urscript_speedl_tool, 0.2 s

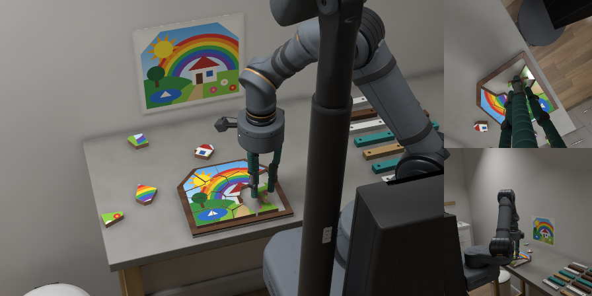R 63 1109 1181, 1 100 0, 41 0 -91, 32. Base. Camera 1947, -1 64 77, 100 2 0

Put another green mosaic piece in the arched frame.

speedl(in_tool([-0.077, 0.038, 0.022, 0.01, -0.01, 0.61]), a=5)
rq_move(255)
set_base([0.000, 0.000, 0.00])
